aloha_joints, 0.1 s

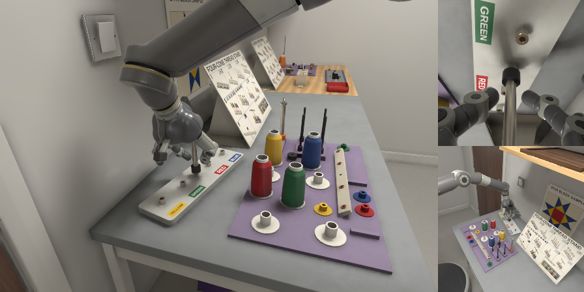R joints -11 74 -11 44 -43 81 -5, 798 -42 78, -2 -49 -87, 100 -4 0, 28, tips 0 -27 176, 30 95 176, 0 24 178, -30 95 176. Torso joints 833. Base. Camera 511 503 404, 33 -83 -44, -94 -35 -4
[-0.197, 1.295, -0.187, 0.769, -0.759, 1.420, -0.082, 0.18, 0.000, -0.027, 0.176, 0.030, 0.095, 0.176, 0.000, 0.024, 0.178, -0.030, 0.095, 0.176, 0.833, 0.000, 0.000, 0.000]

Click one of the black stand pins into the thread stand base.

[-0.187, 1.186, -0.196, 0.868, -0.759, 1.417, -0.112, 0.29, 0.000, -0.035, 0.176, 0.030, 0.115, 0.165, 0.000, 0.032, 0.178, -0.030, 0.113, 0.166, 0.833, 0.000, 0.000, 0.000]
